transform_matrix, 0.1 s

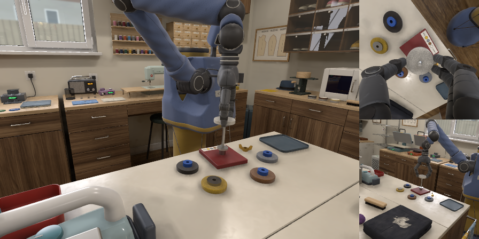R 530 -547 1041, 0 0 -100, -49 87 0, 62, tips 0 -42 176, 15 43 178, -15 43 178. Base. Camera 920 -1145 1242, -69 67 -29, 69 72 1
matrix: -0.869 -0.495 -0.002 0.530 -0.495 0.869 -0.001 -0.547 0.002 0.000 -1.000 1.041; gripper: 0.062; thumb: 0.000 -0.042 0.176; index: 0.015 0.043 0.178; middle: -0.015 0.043 0.178
base: 0.000 0.000 0.000

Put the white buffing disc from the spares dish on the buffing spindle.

matrix: -0.869 -0.495 -0.002 0.530 -0.495 0.869 -0.001 -0.547 0.002 0.001 -1.000 1.029; gripper: 0.047; thumb: 0.000 -0.034 0.174; index: 0.015 0.036 0.177; middle: -0.015 0.036 0.177
